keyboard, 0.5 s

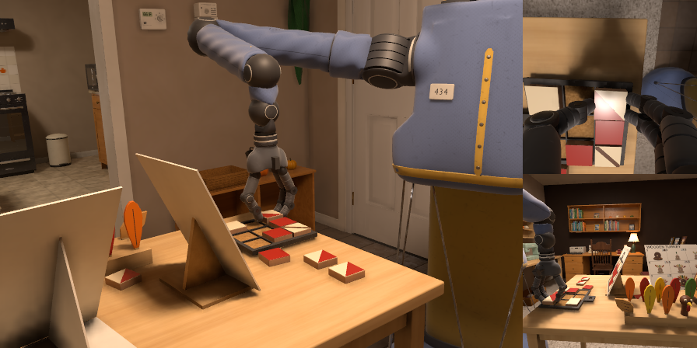R 5 394 1214, 1 100 0, 84 -1 54, 46, tips 0 -34 176, 15 34 178, -15 34 178. Camera 435, -1 23 97, 100 4 0

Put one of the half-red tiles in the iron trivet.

> d1 f3 z10 thumb 0 -24 5 index 0 21 4 middle 0 22 4
